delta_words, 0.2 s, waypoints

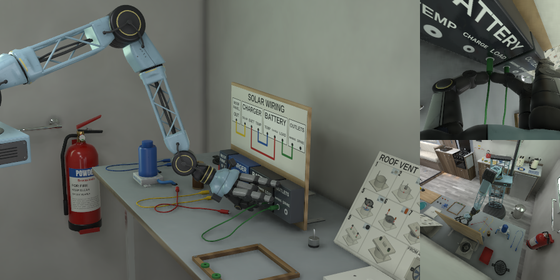R 159 722 1965, 87 49 -6, 32 -65 -70, 1, tips 0 -14 157, 30 106 171, 0 10 160, -30 106 171. Camera 780, 0 25 97, 100 0 0

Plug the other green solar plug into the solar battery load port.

R right 2 away 1 tipaway 0 open 14t500490501i500515489m500510500r500516489
